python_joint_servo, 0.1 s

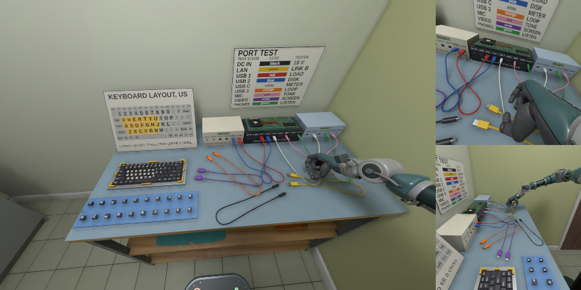R joints 99 98 -118 106 -85 29 -160, 458 -408 60, 9 40 -91, 98 -19 1, 11, tips 17 29 106, 17 66 108, 6 43 74, -10 40 66, -22 39 59. Torso joints 668. Base. Head -4 45. Camera 132 -12 572, 70 -5 -71, -7 -100 0
arm.servo_j([1.733, 1.708, -2.066, 1.843, -1.479, 0.506, -2.797])
arm.gripper.move(0.011)
arm.move_thumb(0.017, 0.029, 0.106)
arm.move_index(0.017, 0.066, 0.108)
arm.move_middle(0.006, 0.043, 0.074)
arm.move_ring(-0.010, 0.040, 0.066)
arm.move_little(-0.022, 0.039, 0.059)
torso.move(0.668)
base.move(0.000, 0.000, 0.000)
head.move(-0.070, 0.786)

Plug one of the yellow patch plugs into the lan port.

arm.servo_j([1.725, 1.705, -2.071, 1.832, -1.450, 0.499, -2.845])
arm.move_thumb(0.017, 0.029, 0.107)
arm.move_index(0.017, 0.065, 0.107)
arm.move_little(-0.021, 0.039, 0.059)
